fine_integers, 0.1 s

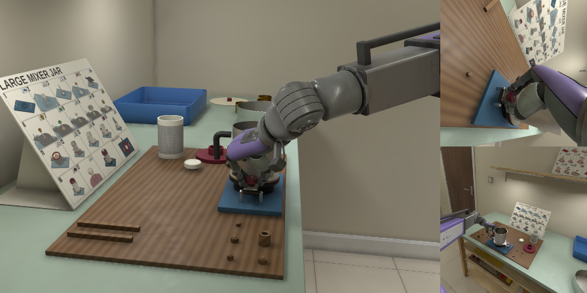R 671 92 77, -20 -47 -86, 92 -39 0, 21, tips 14 28 122, 24 64 123, 6 66 122, -8 28 66, -16 31 57. Base. Camera 707 933 406, 3 -95 -30, -100 -4 2
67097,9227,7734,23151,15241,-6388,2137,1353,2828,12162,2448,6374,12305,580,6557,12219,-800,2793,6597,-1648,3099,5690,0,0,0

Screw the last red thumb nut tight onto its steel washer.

66977,9177,7739,20818,17785,-5831,2176,1458,2842,12165,2459,6457,12303,577,6630,12220,-808,2733,6600,-1626,3097,5758,-2,-2,-1
